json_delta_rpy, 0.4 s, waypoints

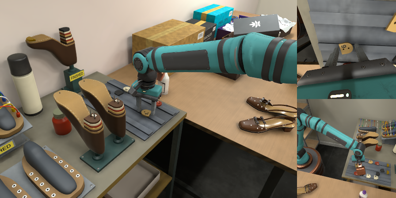R 752 -329 33, 0 0 -100, 100 -5 0, 50. Base. Camera 489 389 622, 27 -77 -57, -93 -35 3

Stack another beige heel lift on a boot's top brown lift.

{"arm": {"position": {"x": -0.4, "y": 0.4, "z": -3.9}, "rotation": {"roll": 0.1, "pitch": -0.2, "yaw": 0.0}, "grip": 0.27}}
